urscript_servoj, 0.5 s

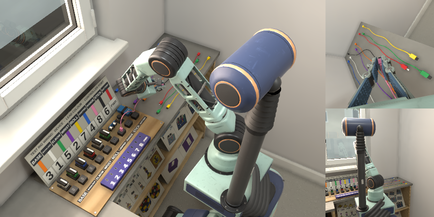R joints -25 33 -23 117 -55 52 -1, 459 -180 92, 1 -80 -61, -75 39 -53, 11. Torso joints 214. Base. Camera -216 727 1187, 40 -54 -74, -81 -59 0
servoj([-0.4378, 0.5731, -0.4025, 2.0475, -0.9583, 0.9119, -0.0220])
rq_move(235)
set_torso([0.214])
set_base([0.000, 0.000, 0.0000])

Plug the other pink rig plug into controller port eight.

servoj([-0.5600, 0.4185, -0.4389, 2.0636, -0.7717, 0.9753, 0.4758])
rq_move(255)
